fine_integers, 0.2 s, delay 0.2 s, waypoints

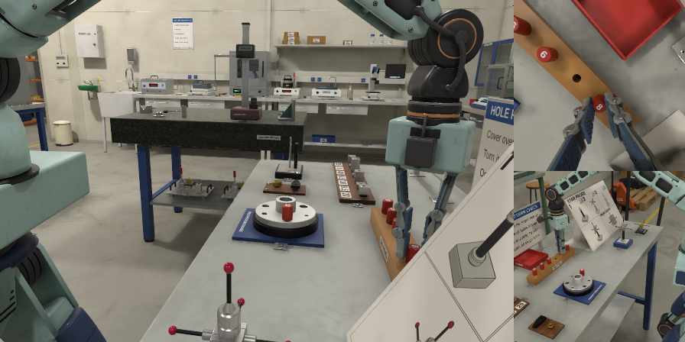R 651 22 64, 1 0 -100, 82 -58 1, 19. Base. Camera 440 -459 301, -4 96 -26, 100 5 2
65079,2235,6355,27866,14471,180,1885,0,0,0

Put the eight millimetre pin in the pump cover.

65083,2231,6550,27851,14506,181,15,-48,-36,0
